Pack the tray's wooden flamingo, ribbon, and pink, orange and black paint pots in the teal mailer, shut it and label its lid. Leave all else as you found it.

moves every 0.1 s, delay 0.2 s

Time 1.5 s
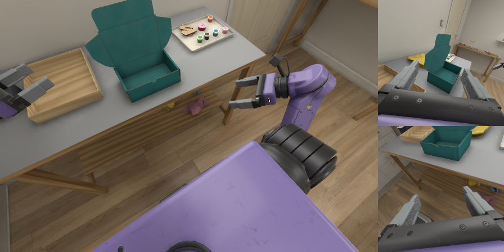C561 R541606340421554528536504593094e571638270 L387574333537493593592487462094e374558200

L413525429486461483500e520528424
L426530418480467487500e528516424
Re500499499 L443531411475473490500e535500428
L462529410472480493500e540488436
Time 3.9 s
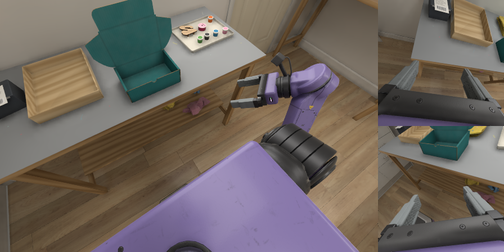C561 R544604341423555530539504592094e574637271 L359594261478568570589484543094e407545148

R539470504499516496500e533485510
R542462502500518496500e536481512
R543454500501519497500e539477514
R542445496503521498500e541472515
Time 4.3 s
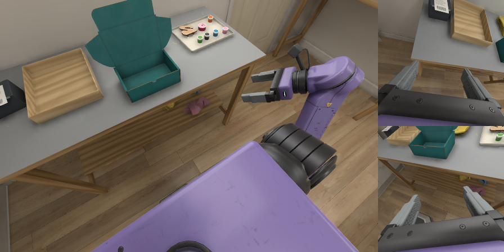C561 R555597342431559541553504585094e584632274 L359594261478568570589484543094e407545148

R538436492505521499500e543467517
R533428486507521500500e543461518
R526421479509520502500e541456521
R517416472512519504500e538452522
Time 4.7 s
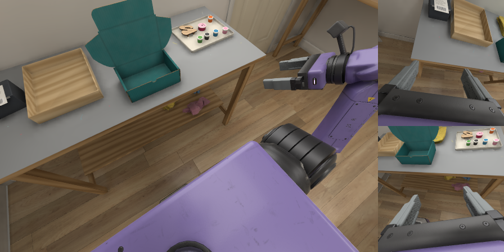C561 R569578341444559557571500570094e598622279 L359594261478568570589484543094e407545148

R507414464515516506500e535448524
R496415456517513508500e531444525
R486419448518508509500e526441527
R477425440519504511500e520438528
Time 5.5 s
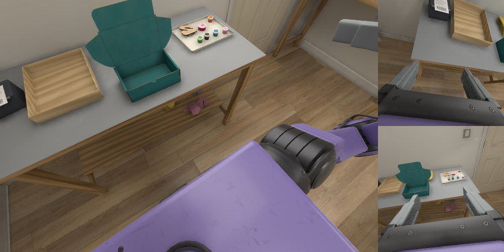C561 R567527312455526585588494548094e616585296 L359594261478568570589484543094e407545148

R471485421514480513500e489441532
R477497424511476512500e484444531
R485507428508474511500e479448530
R492516434506471509500e474452530
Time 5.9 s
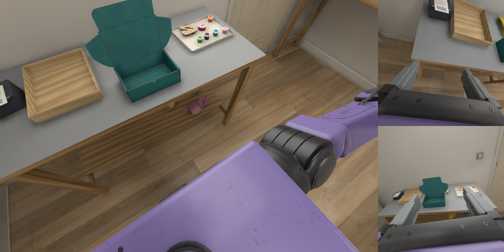C561 R557518286439503579579497561094e614565306 L359594261478568570589484543094e407545148

R500522442503470507500e471456528
R506526451501470505500e468459528
R512528460499471503500e467463525
R516529469498472502500e465467523
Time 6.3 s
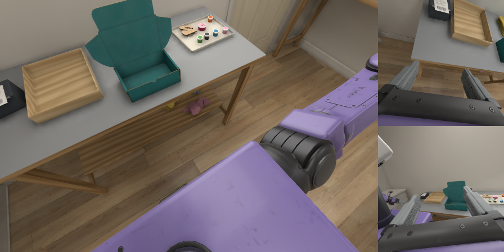C561 R554523265418491556556499583094e605551315 L359594261478568570589484543094e407545148

R518529477497473501500e465472521
R519527485497475500500e466477519
R519524491496478499500e469481516
R518522496496480498500e472485513
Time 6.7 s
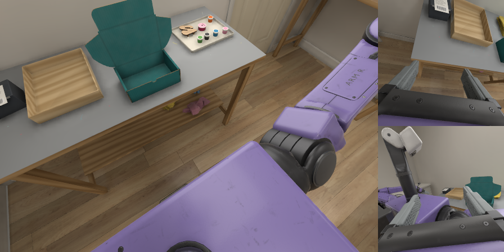C561 R559533254405489528528502596094e594541322 L359594261478568570589484543094e407545148

R516518498496483498500e476488511
R513515500497486498500e479490509
R510512501498490498500e484493506
R507508501498493498500
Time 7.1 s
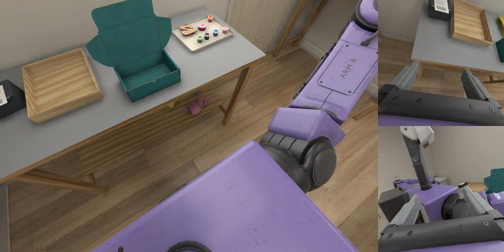C561 R565540253401491506505506600094e585536326 L359594261478568570589484543094e407545148

R504505501499496499500
hold
hold
hold
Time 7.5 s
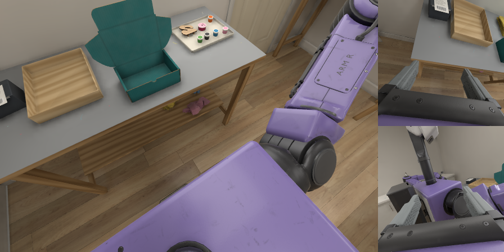C561 R567542253400492497497508600094e582535327 L359594261478568570589484543094e407545148

hold
R500500499501500500500
R502502498504499503500
R506505495508498506500
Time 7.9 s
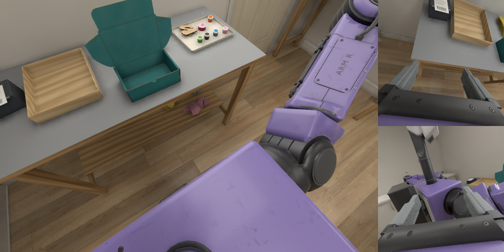C561 R567542253400492497497507600094e582535327 L359594261478568570589484543094e407545148

R511509492514497511500
R515514488521496516500
R519520486528495521500
R522527484534493525500
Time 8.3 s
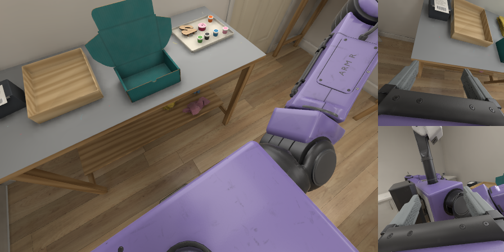C561 R570544251401485494494497600094e584533325 L359594261478568570589484543094e407545148

R524535484539493529500
R526543485544492533500
R526552489549492537500
R526561494553491540500
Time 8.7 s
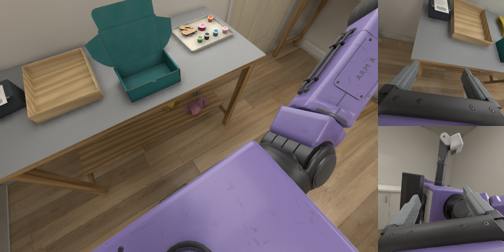C561 R578555246412460474496452588094e589531320 L359594261478568570589484543094e407545148

R522569502556491544500
R518575512557490546500
R511579523558490548500e525498466
R504579535559489549500
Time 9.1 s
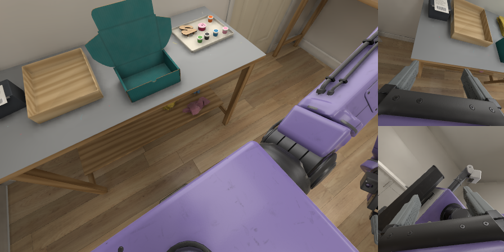C561 R585573245435451442518416551094e596529311 L359594261478568570589484543094e407545148

R496576547559487550500
R489570559558485550500
R482561569557484549500
R476549575555483547500
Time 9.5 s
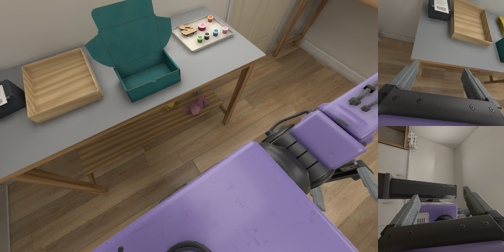C561 R586599256469475408564423500094e604530300 L359594261478568570589484543094e407545148

R471536578553482544500
R469522578550481540500
R468510575546481535500
R470499570542482531500
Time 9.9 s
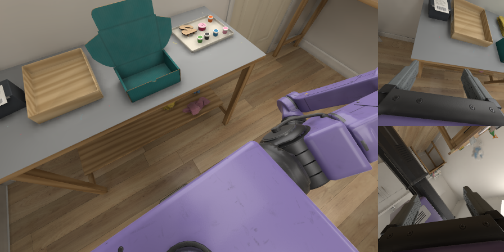C561 R577616284491531405597481484094e610534291 L359594261478568570589484543094e407545148

R472492562537483526500
R476487553532485522500
R480485543527488517500
R484486533521491513500
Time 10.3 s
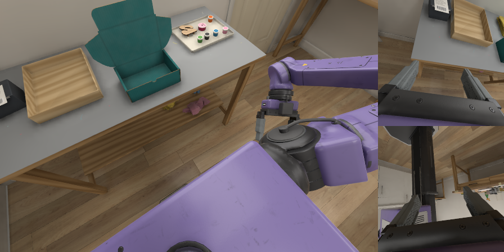C561 R569615304493564424599513501094e614538285 L359594261478568570589484543094e407545148

R489489522515494509500
R494493513
R497497506504498502500
hold
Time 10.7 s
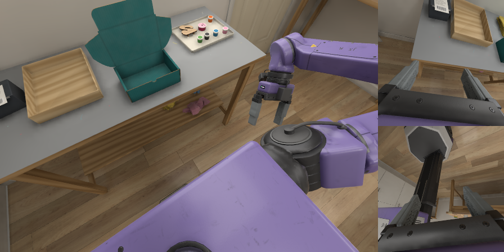C561 R564611315489579440595525517094e616541283 L359594261478568570589484543094e407545148

R500500500500500500500
hold
hold
hold
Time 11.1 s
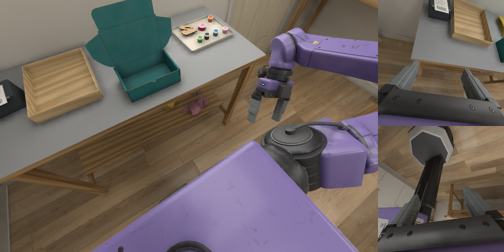C561 R563610316489580441595526518094e616541283 L359594261478568570589484543094e407545148

hold
B500500493
B500500478
L501500501 B500500460
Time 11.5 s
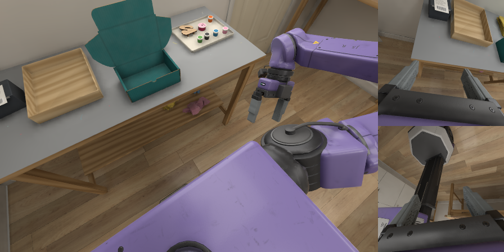C561 R563610316489580441595526518094e616541282 L359594261478568570589484543094e407545148

R501501500 B500500445
L501500502500501500500 B500500434
R501500499 B500500427
R501500499 L500500501 B500500425
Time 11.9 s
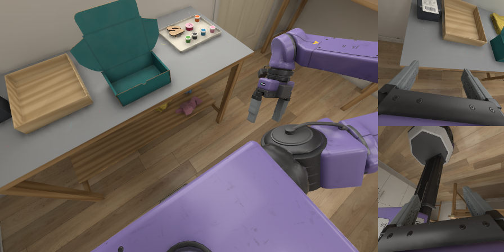C561 R564610315489580441595526518094e617541280 L359594262478568570589484543094e405545151

B500500428
B500500435
B500500446
B500500460
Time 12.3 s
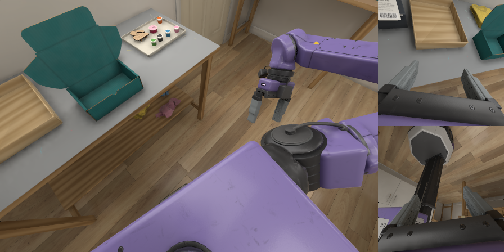C561 R564610315489580441595526518094e617541280 L359594262478568570589484543094e405546150

R499499500 L500500499 B500500478
L499500498 B503500493
R498499501 L499500497 B512500501
B526500501
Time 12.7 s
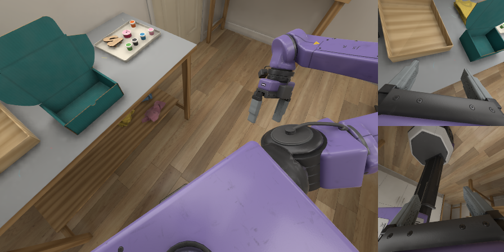C561 R564610315489580441595526518094e616541282 L359594262478568570589484543094e406546148

R498501503 L498501502 B540500500
B551500500
B560500500
B565500500
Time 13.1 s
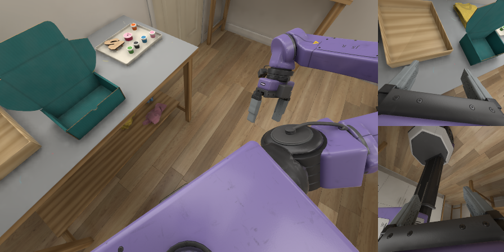C561 R563610316489580441595526518094e614541286 L359594262478567570589484543094e405546151

B568500500
B566500500
B562500500
B554500500
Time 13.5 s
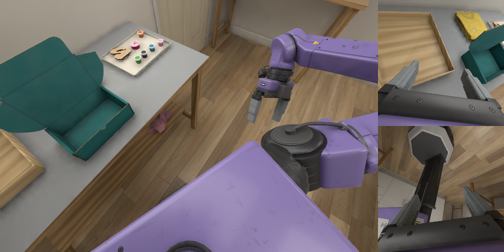C561 R563610315489580441595526518094e616541282 L359594261478568570589484543094e407546148

B545500500
B532500500
B518500500
B506500504
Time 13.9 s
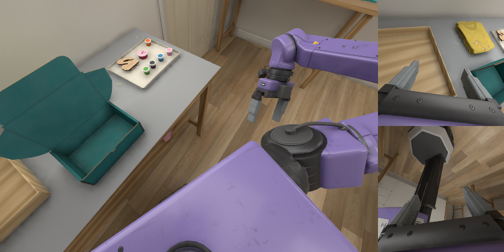C562 R564610315489580441595526518094e616541283 L359594261478568570589484543094e407546148

B500500516
B499500533
R499500500 L499500499500499500500 B499500551
L498501499 B500500563
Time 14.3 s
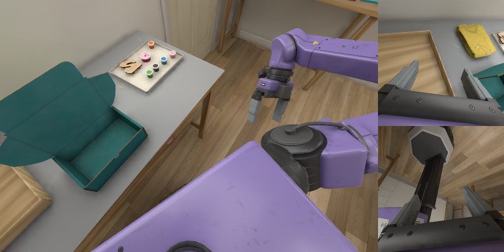C561 R563610316489580441595526518094e615541284 L359594262478568570589484543094e408546147

R498500501 B500500571
B500500573
B500500570
B500500562
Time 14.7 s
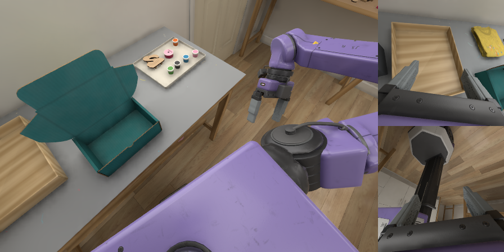C561 R563610316489580441595526518094e614541286 L359594261478568570589484543094e409546145

B500500550
B500500534
L501500501 B500500516
R502500499 L501500502
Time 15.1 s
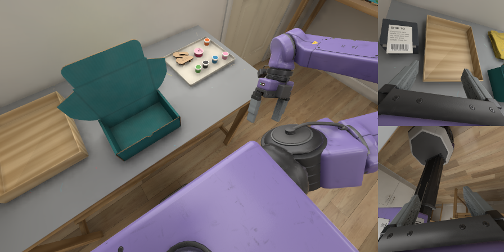C561 R563610316489580441595526518094e616541284 L359594261478568570589484543094e408546147

hold
R501500500
hold
hold
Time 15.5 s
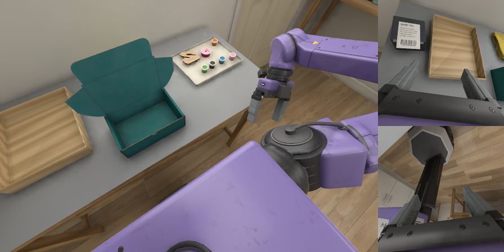C561 R563610315489580441595526518094e616541282 L359594261478568570589484543094e407546148

R488501519504501503500
R475502538509503506500
R465502555513504509500e501528536
R461502561514504510500e498528539
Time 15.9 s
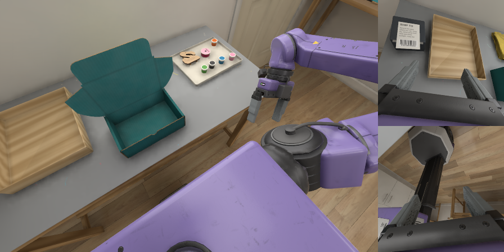C561 R562610318488581443595527518094e616544286 L359594262478568570589484543094e407546148

R460502562515504510500e494527540
R459501561516504509500e492528539
R459501561517504509500e490528537
R460501562518505508500e488529535
